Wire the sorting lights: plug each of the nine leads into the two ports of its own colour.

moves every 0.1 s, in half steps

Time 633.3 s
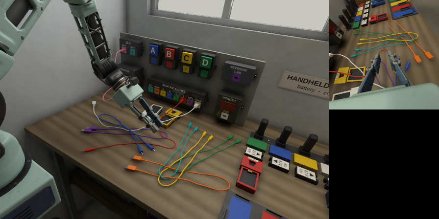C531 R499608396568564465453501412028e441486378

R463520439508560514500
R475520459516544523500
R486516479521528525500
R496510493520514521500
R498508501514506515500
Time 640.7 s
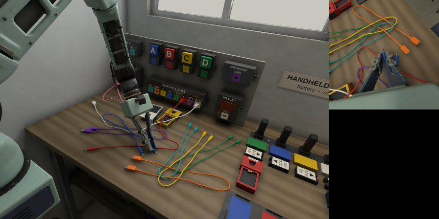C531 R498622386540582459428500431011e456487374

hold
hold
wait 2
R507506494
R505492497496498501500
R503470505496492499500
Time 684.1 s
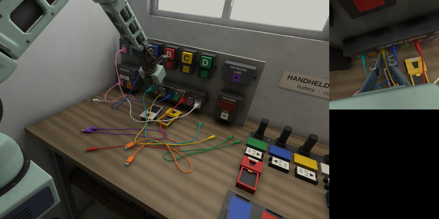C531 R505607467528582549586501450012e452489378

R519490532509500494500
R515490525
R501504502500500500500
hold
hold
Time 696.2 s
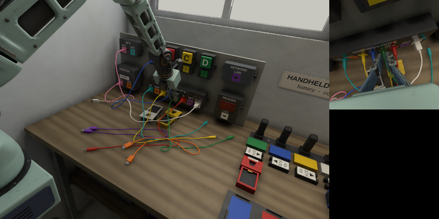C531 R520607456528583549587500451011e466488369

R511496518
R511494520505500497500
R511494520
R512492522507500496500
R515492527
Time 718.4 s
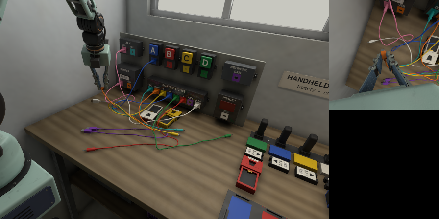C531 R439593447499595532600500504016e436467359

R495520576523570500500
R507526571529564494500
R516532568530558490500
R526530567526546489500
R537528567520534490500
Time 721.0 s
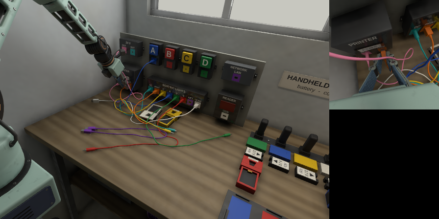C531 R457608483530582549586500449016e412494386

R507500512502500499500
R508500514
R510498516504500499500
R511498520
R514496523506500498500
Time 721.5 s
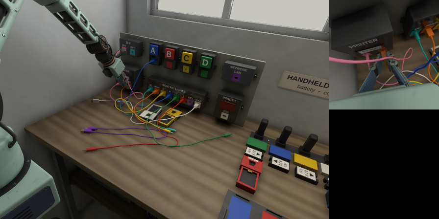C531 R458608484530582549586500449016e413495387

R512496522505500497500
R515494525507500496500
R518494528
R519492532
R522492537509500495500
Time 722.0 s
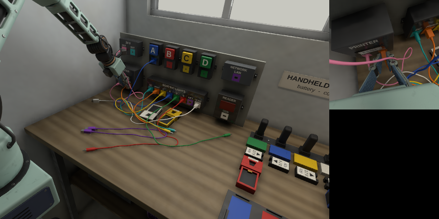C531 R458608485530582549586499449016e414495387

R523490541511500495500
R501504504500500500500
hold
hold
hold
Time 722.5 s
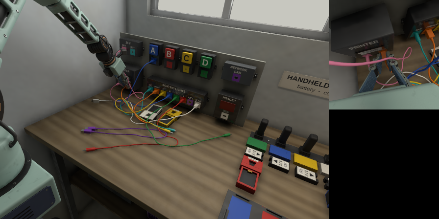C531 R458608485530582549586499449016e413495387

hold
hold
R500502500
hold
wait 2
R500502500500500500511
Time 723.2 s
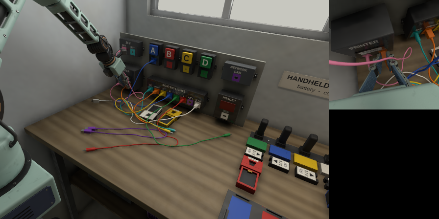C531 R458608485530582549586499449016e413495387

hold
hold
hold
R500498500
R497494495
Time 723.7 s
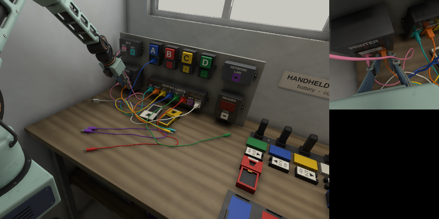C531 R458608485530582549586499449027e413495387

R493488488499500502500
R485472475497498503500
R477454461495496503500
R467440445491494506500
R464432435489492507500
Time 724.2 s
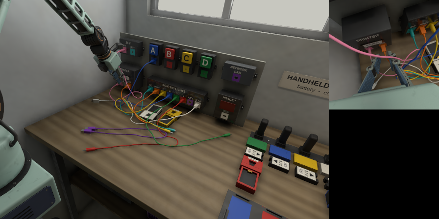C531 R453599476526585547587500451027e413484379

R467438430486484508500
R470450425485472506500
R481472420486458504500
R485494415488444503503
R492510417490434503500e592472448
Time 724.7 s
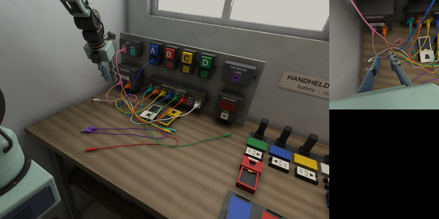C531 R445588455508590542598500481030e428467361

R497520418492428502500e588484456
R495524421492426500500
R496526416494422500500
R499530411494420500500
R499532411496420499500
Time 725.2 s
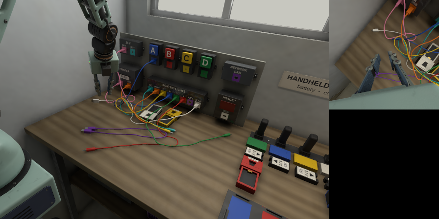C531 R444595432482593532587499550030e451466349

R498534416499422502500
R499538418502426508500
R499542428507432512500
R497546435509436518500
R499544440508442521500
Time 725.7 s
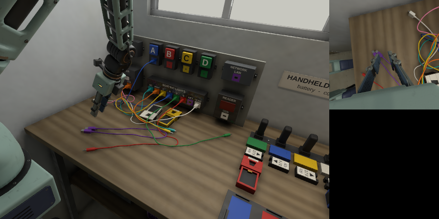C531 R443605411458589516536500593030e475476343

R499540449506450521500
R498530461502464516500
R500520475501476510500
R500510485500486506500
hold
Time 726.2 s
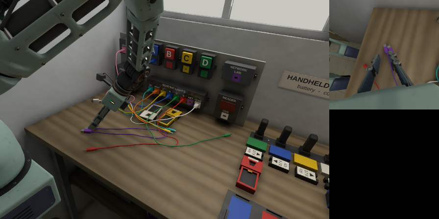C531 R443612401443582503506500600030e489489342

hold
hold
hold
hold
R501500502
hold
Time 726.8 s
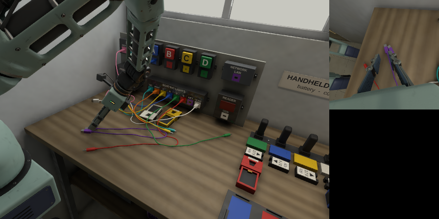C531 R443612401443582503506500600030e489489342

hold
R500502500
R504510501
R510518499
R515528500
R513532501
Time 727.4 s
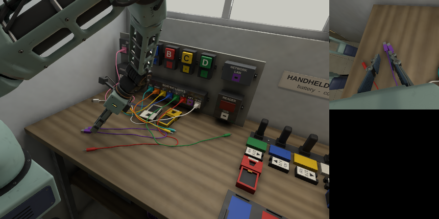C531 R445616401443582503506500600030e491492343

R506530500
R502524499
R501516502
R500508508
R500502516
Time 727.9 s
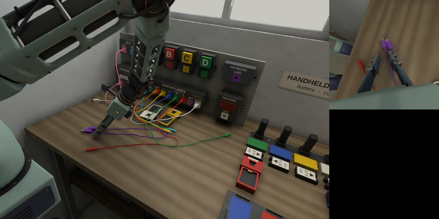C531 R446622402443582503506500600030e493497345

R502502522
R500500523
R498496515502502499500
R491484505
R484474494
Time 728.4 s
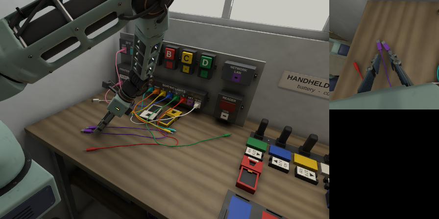C531 R445620406443582504506500600030e492496347

R471476491
R463484491
R463492493
R474496497
R487498499
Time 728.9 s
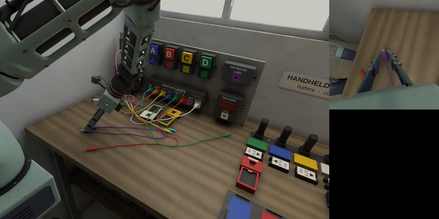C531 R437616405443582504506500600030e489492347

hold
hold
hold
R511502495
R524506489498498501500
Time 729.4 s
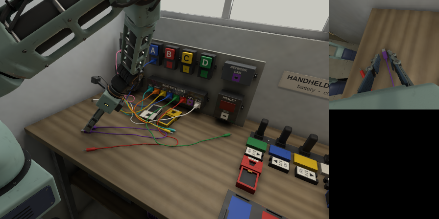C531 R438617404443582503506500600030e489492346

R532512487498496501500
R530516490
R521520492
R506520498
R497514505
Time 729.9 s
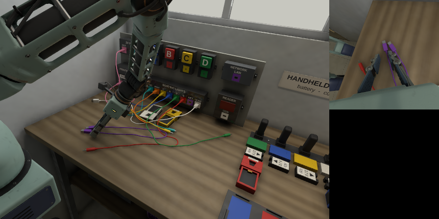C531 R443621402442582502504501600030e492496345

R492508510
R489502511
R484500510
R479500506
R480500501
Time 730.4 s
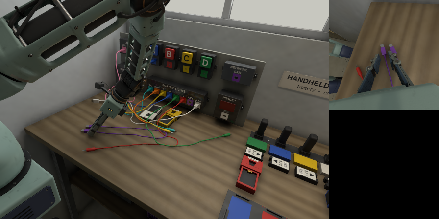C531 R439622404443582502504501600030e491496348

R482502501
R484504502
hold
R494506500
hold
R496506499500498500490
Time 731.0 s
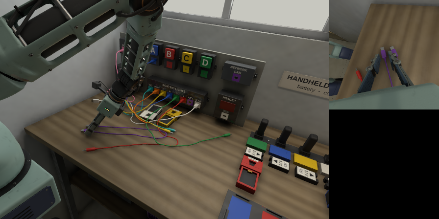C531 R437622405443582503505500600030e490496349

R496506499500498500490
R496506499500500500490
R498504499500500500477
hold
hold
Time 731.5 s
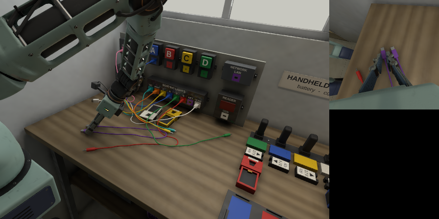C531 R437622404443582502504500600015e490496349

hold
hold
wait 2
R500498500
R502490499
R507478496500504500500
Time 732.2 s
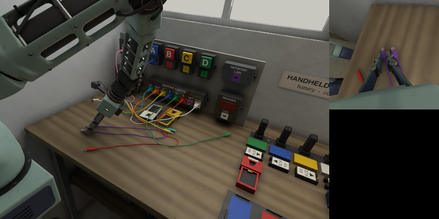C531 R437621404443582502504500600014e490495349

R514468490500508500500e493470473
R526460481501514502500e492462456
R534454472499520502500e494458439
R544454461498528501500
R550458456500532500500
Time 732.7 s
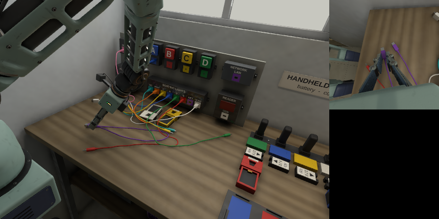C531 R443611399444582510518500598014e488484335

R557462456500536500500
R563466456500538500500
R567474463499536502500
R574480474499538502500
R581488485500538500500
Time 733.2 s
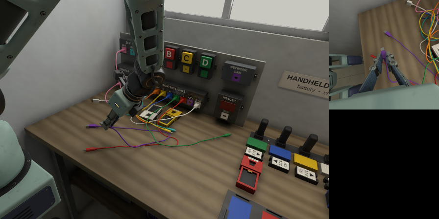C531 R462602387451582530554501584014e483476313

R584494490499538498500
R587498493500538500500
R588500495500538500500
R588498497499538498500
R588498495499538498500
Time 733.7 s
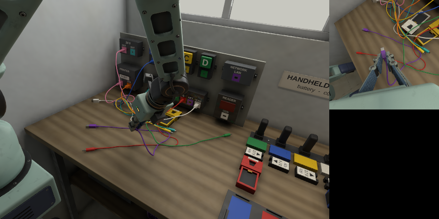C531 R486600385466582546580501559014e483476304

R588500495499538498500
R588500495500538500500
R588498495500540500500
R588498497500540500500
R580498505500538500500
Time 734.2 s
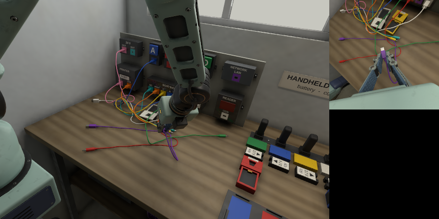C531 R510600384484582555596501526014e484477301

R572498514499538498500
R562496529499540498500
R549496545499540498500
R533496562499538498500
R520496575499538498500
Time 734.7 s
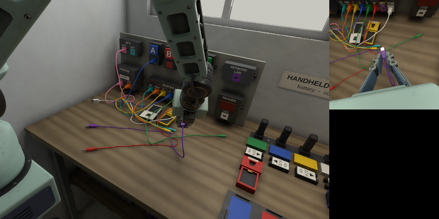C531 R526599394505582556599501490014e485477309

R516496583500538500500
R513496588500538500500
R510498582499534498500
R507502581499528498500
R506506577500520500500
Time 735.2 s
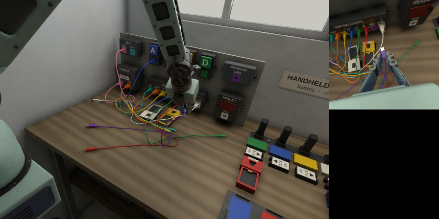C531 R529599414522583552592501460014e479476334

R505512573500514500500
R502516568
R502518562499504498500
R504520553
R504520547
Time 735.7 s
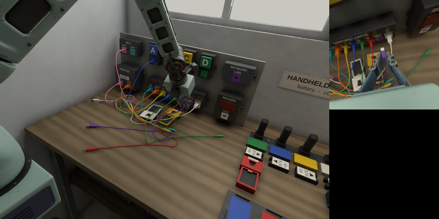C531 R531604434527583549588500452014e474481353

R505516536
R507514525
R506510515
R505506509
hold
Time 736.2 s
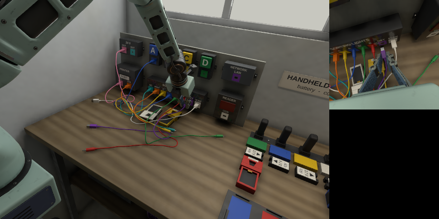C531 R532607441527583549588500452014e474486359

hold
R500500500
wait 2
R503500503500502500500
R508500506500506500500
R508500508500506500500
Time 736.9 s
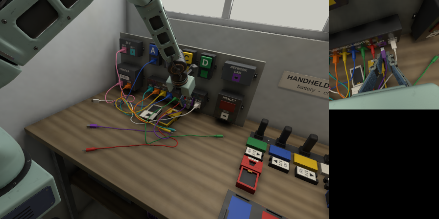C531 R533607441528583549587500450014e473487361

R506498509500504500500
R506498509
R505500511
R507500511
R506498509
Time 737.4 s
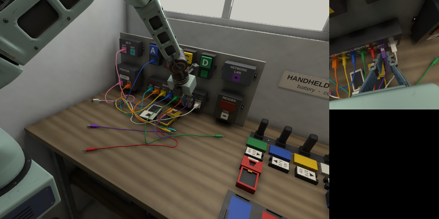C531 R535607444529583548586500448014e472488364

R505500509501500498500
R506498513
R507498512
R508498514504500499500
R510496516
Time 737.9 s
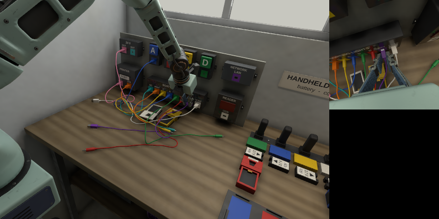C531 R536607446529583548586500448014e472489365

R511496520
R512494522505500497500
R511494520
R515492525507500494500
R516492529
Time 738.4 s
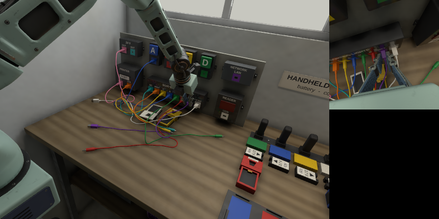C531 R536607446528583549586501449014e472490366

R519490532509500494500
R522490537
R524490541511502493500
R502506501500500500500
hold
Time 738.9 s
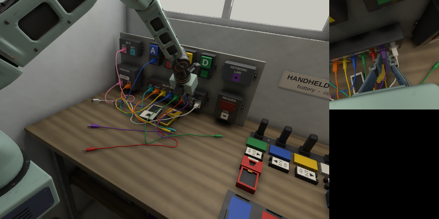C531 R537607447528583548586501449014e472490366

R501506502
hold
hold
hold
R500504500
R497504497
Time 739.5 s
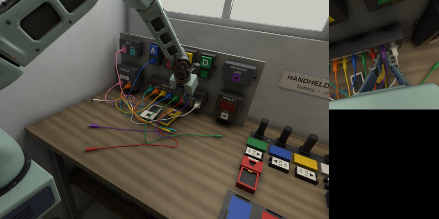C531 R537607447528583549586501449014e472490365

hold
hold
hold
R500500500500500500500
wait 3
R500500500500500500511
hold
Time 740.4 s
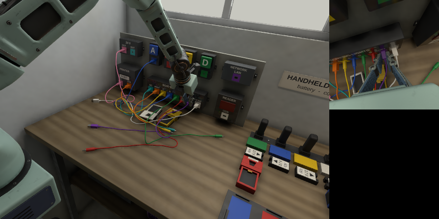C531 R537607447529582549586501449014e473490365

hold
hold
hold
R496496493498500501500
R491490484497500503500
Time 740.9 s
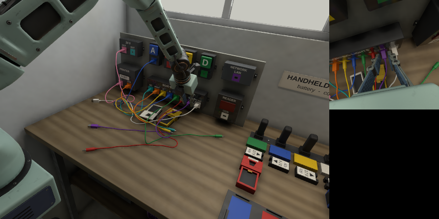C531 R536607446529583549586500449026e472489365

R482478472491504506500
R477468461482512511500
R467464453474524517500
R463466446469540523497
R462476444472556526500
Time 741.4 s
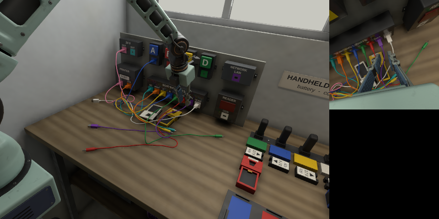C531 R529599435523593529575502434026e454484372

R463490446474568528500
R463498448480578526500
R462504450486580524500
R462506452490582525500
R462506452495580526496
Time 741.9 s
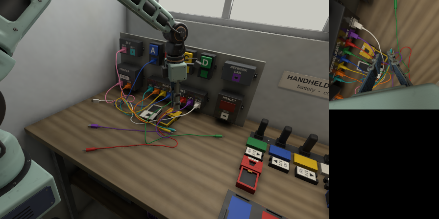C531 R519598421509600502514501401023e445488379

R463506454499580519500e488500503
R463508454501578510500e471492501
R463516456497574495500e446494508
R469522452489574480500e421506521
R470522458481564474500e410528534
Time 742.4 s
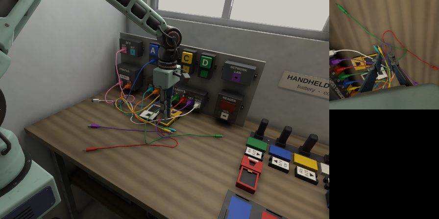C531 R509601408506600496444500417021e434488382

R474520464476556473500e411548540
R482516472480542479500e433552537
R489512480484528486500e459542525
R495506489490514494500e483524513
hold
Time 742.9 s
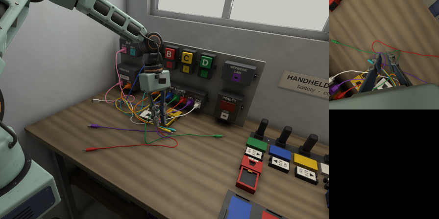C531 R504605402518595476419500441021e419498389

R500500500500500500500
hold
hold
R498510507502504501500
R495520514505508505497
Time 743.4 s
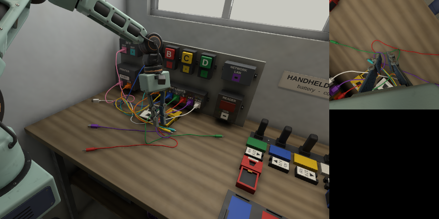C531 R504606403517596477418500443021e419498389

R496534522508514506500
R493544529512518507500
R494546522510514506500
R495544512505508503500
R499538502
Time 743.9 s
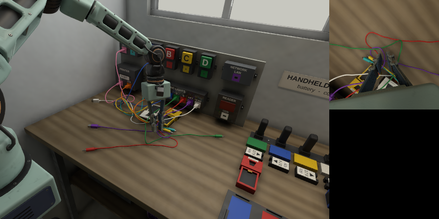C531 R502618407510598481412500453018e425504392

R500528500
R500516500
R500508500
hold
hold
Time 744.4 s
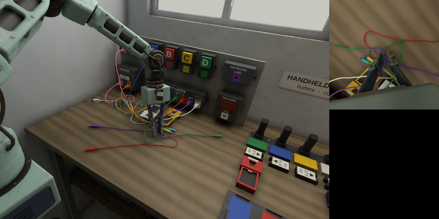C531 R503621408510598482412500453017e426506393

R500502500500500500483
hold
hold
hold
hold
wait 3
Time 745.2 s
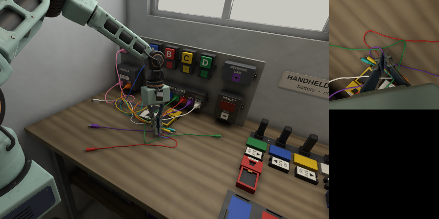C531 R503621408510598482412500453003e426506393

hold
hold
hold
hold
R505492495
R513484486
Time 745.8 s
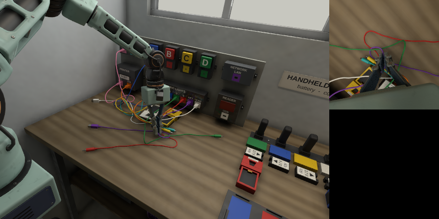C531 R503621407510598482412500453003e426506393

R527480476
R542480470
R553486465e536498496
R560494461e545502496
R563502466500502500500e551510497
